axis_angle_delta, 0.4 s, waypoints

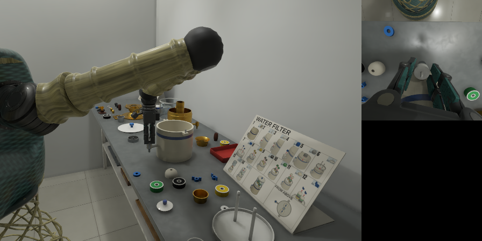R 547 -321 118, 0 0 -100, 81 58 0, 38. Base. Camera -362 -891 557, 87 39 -31, 42 -91 4

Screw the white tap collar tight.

position: 0.0 0.1 0.0; rotation: 0.00 0.00 1.00 47.9
base: 0.0 0.0 0.0
